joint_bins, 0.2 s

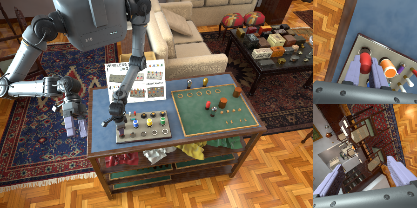R joints 12 52 -25 135 -8 -79 -5, 525 -291 1295, 85 -22 -47, -37 38 -85, 94. L joints 4 -6 -47 79 8 -87 122, 335 -69 915, -1 0 -100, -99 13 1, 23. Torso joints 666. Base. Camera 1104 -262 2030, -57 33 -75, 50 87 0

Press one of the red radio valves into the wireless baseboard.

128 128 128 128 128 128 128 255 128 127 129 124 128 132 128 48 128 128 128 128
